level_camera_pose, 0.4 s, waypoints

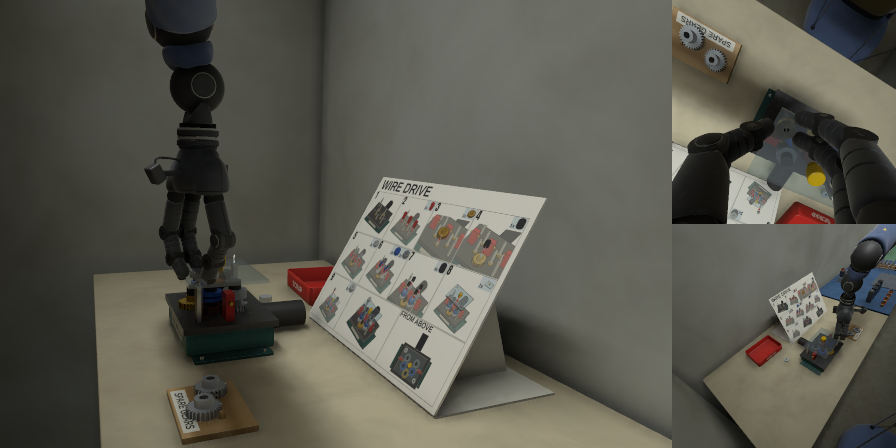R -201 186 821, 0 100 -1, -75 1 66, 23, tips 0 -24 177, 15 22 178, -15 22 178. Camera 323, 0 14 99, 100 -3 0
R450547455500600499425501566023t500500500i500500500m500500500

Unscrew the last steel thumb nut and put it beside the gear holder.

R449547455500600500492500600023i500500501
